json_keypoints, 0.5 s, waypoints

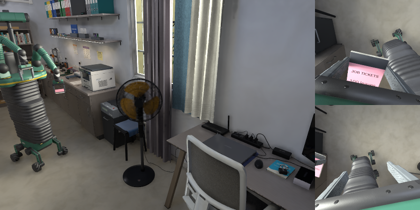R 359 -128 1206, 0 0 -100, 0 -100 0, 110. L 420 179 979, -16 13 -98, -60 -80 0, 99. Base. Camera 2562 -1426 1740, -42 83 -37, 89 45 0
{"right": {"points": [359.6, -128.3, 1326.1, 359.3, -63.3, 1206.0, 359.3, -193.3, 1206.1]}, "left": {"points": [439.3, 163.5, 1096.6, 384.1, 130.7, 979.0, 455.0, 226.4, 979.4]}, "base": [0.0, 0.0, 0.000]}

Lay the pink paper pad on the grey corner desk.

{"right": {"points": [359.3, -128.3, 1326.2, 359.0, -63.4, 1206.2, 359.0, -193.4, 1206.2]}, "left": {"points": [439.1, 163.3, 1097.0, 386.8, 134.5, 979.4, 451.9, 222.6, 979.8]}, "base": [154.0, -62.7, -0.009]}
